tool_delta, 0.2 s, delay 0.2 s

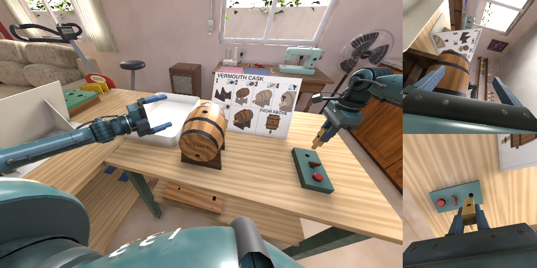R 460 338 377, -1 100 0, 28 0 96, 23. L -134 268 438, 83 0 55, 0 -100 -1, 110. Base. Camera 485, 0 65 76, 100 0 0

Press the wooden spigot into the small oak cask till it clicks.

R501498498500500500477 L499501498500500500500 B433541499
